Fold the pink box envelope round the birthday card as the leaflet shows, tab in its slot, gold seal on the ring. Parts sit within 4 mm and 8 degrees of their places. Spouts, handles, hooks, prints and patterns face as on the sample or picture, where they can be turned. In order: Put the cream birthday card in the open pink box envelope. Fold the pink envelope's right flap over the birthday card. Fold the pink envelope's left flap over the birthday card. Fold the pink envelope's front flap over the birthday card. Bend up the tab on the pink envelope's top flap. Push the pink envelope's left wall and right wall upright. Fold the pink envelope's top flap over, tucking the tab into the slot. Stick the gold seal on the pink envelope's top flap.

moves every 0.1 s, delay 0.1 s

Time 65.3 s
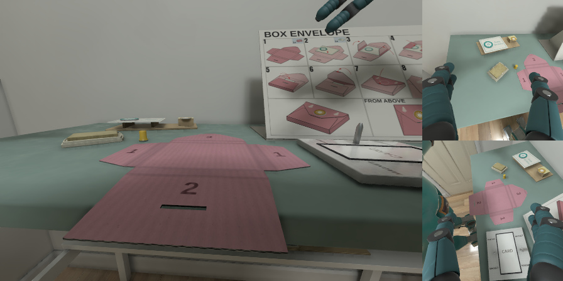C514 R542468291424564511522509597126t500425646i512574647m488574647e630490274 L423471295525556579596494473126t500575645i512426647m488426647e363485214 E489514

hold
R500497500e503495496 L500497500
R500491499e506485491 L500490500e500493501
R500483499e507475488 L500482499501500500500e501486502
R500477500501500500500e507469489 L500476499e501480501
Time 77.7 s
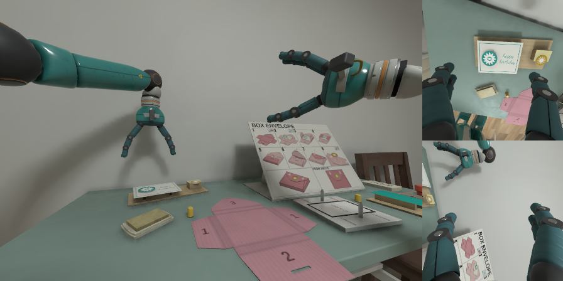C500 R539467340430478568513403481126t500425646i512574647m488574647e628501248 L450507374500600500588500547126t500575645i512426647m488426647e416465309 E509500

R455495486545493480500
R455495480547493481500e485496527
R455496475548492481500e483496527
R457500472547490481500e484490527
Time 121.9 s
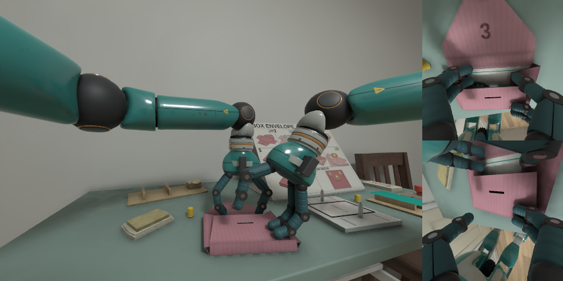C500 R522533319443582498582557506066t500458642i512542643m488541643e614478275 L519541340498600490600501493066t500543642i512459642m488460642e452483313 E509500

R500500501499500500500 L499482504
R500502501496500499500 L499476510
R500505502494500499500i500503501 L499475515t500499499
R500507502495500500500 L499479522m500501500
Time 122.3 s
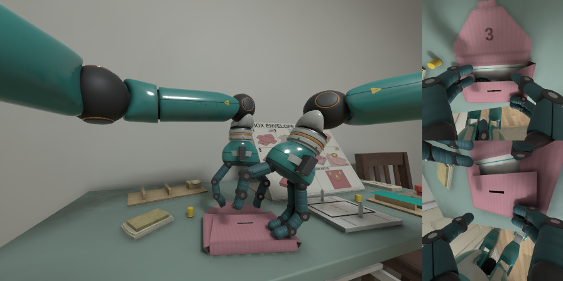C500 R522533320444582495582557504067t500458642i512542643m488541643e612479276 L518533343497599490600503493066t500542642i512459642m488459642e454478313 E509500

R500508500i500503501 L498486526t500500499
L498493525
R499506499 L499497521
L499499513
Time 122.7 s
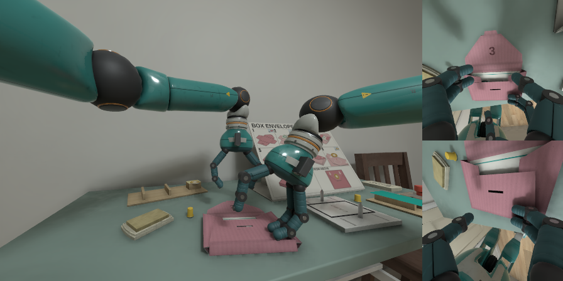C500 R522534320444582493583556502064t500458642i512540643m488540643e612479276 L517527353497599489600503493065t500542641i512459642m488460642e462474312 E509500

Rm500503501
Ri500506501
hold
Rm500504501
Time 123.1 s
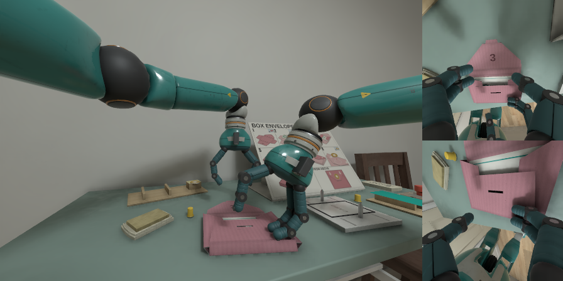C500 R522534320444583493583556502064t500458642i512540643m488539643e612479276 L517527355497599490600503493065t500542641i512459642m488460642e463474312 E509500

hold
Ri500507501 L500501501
Rm500505501 L501502503500499497500
L502502505501498493500
Ri500508501 L503503507501497489500
Rm500506501 L504505509501497487500
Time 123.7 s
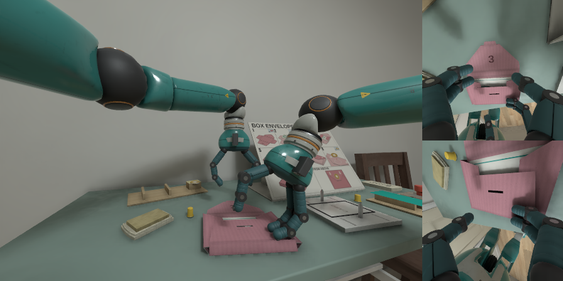C500 R522534320444583493583556502065t500458642i512540643m488540643e611479277 L518527356504600491600496495065t500542641i512459642m488460642e458475313 E509500

L504506510501496486500
Rm500506501 L505506510501496485500
L505506511501496485500
L504506510501496485500
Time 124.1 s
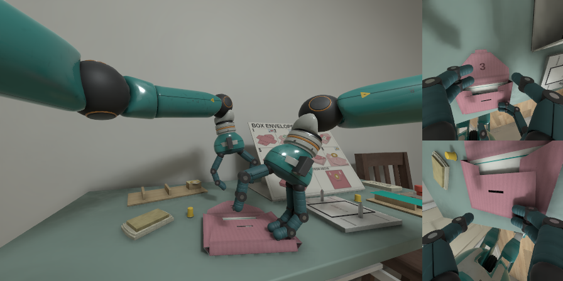C500 R522534320444583493583556502065t500458642i512541643m488540643e612479277 L520530361526596493597474500065t500542641i512459642m488460642e450481314 E509500

Ri500508502m500506501 L504506510501496485500
Rm500507501 L504506510501496485500
L505506509502496485500
Ri500508501 L503507508502496487500
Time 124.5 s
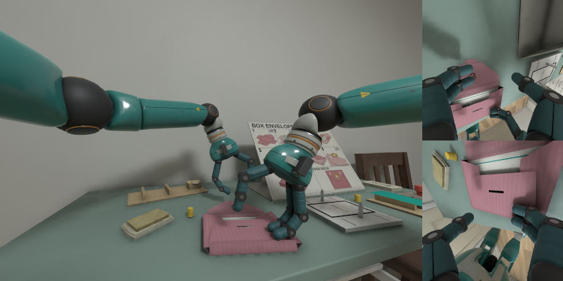C500 R522534320444583493583556502066t500458642i512541643m488541643e612479277 L523532365547588497588453505065t500542641i512459642m488460642e442488313 E509500

L503511506501498491500
Rm500507501 L503514504500499496500
Ri500508501 L502514502
L500510501
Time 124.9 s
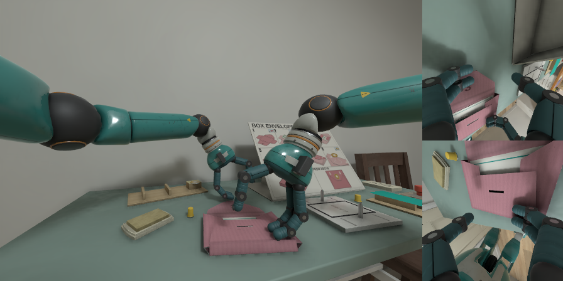C500 R522534320444583493583556502066t500458642i512541643m488541643e612479277 L524536367557583500582444507065t500542641i512459642m488460642e441492313 E509500

L500507500
L500507500m500499500
hold
Rm500507501 Li500498501m500497501
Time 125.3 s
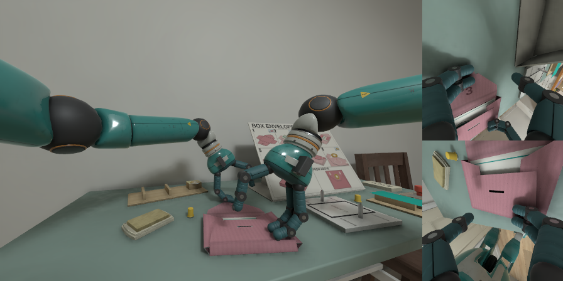C500 R522534320444583493583556502066t500458642i512541643m488541643e612479277 L524538368556583500582444507063t500542641i512462641m488462641e441493312 E509500

Li500497501m500496501
hold
Li500496501m500495501
hold
L501505500i500495501m500494502
L501503497
L501502494i500495501m500494502
L500502493m500494501
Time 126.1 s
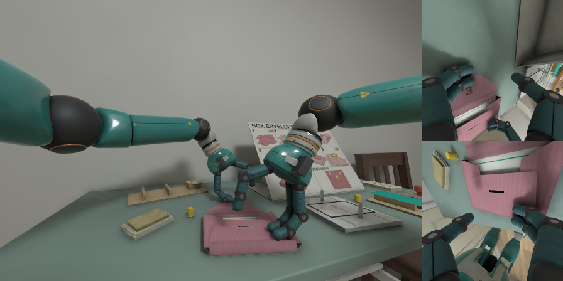C500 R522534320444582493583556502066t500458642i512541643m488541643e612479277 L524537367556583500583444507064t500542641i512460642m488461642e440493312 E509500

L500502493500500499500
Rm500508501 L501503492502500500500
Ri500508500m500508500 L501503490505500500500
L502503489508500500500i500499500
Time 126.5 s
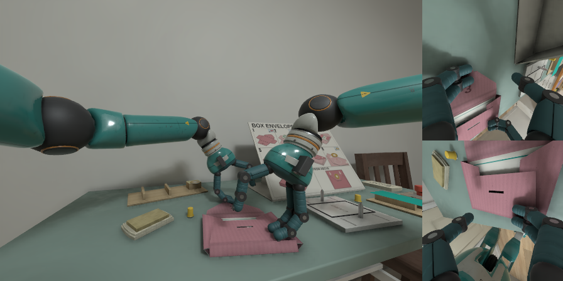C500 R522534320444583493583556502066t500458642i512541643m488541643e612479276 L524537365556583504582444505067t500542641i512457642m488459642e435493312 E509500

L502503488510500501500
L502503488507500500500i500501500m500496500
Rm500507501 L502504490
L502504494494499500500i500503499
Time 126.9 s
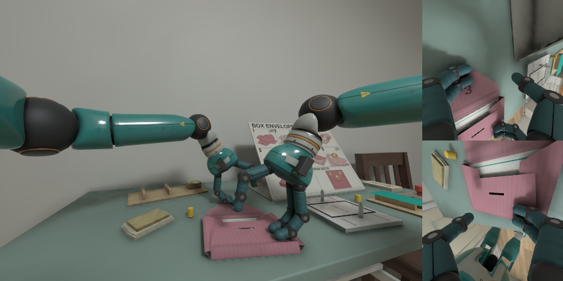C500 R522534320444583492583556502067t500458642i512542643m488542642e612479277 L524536363556581515583444496067t500542641i512456643m488459642e430494311 E509500

L502505494488499500500i500504499
Ri500507501 L502505495487500499500m500497501
L502504494489500499500i500505500
L503503494493500499500i500505500
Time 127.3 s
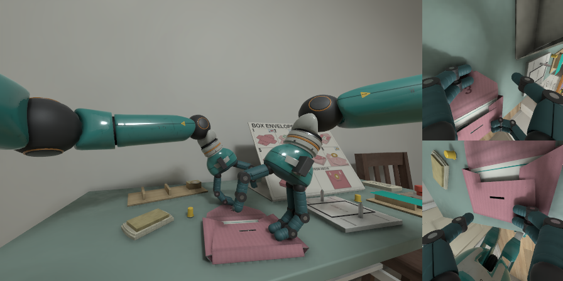C500 R522534320444583492583556501067t500458642i512542643m488542643e612479277 L524537362556582505582443503066t500542641i512457642m488459642e434494312 E509500

Rm500506502 L503503495
L502503495497500500500i500505500
hold
Ri500506501 L503503496i500505500
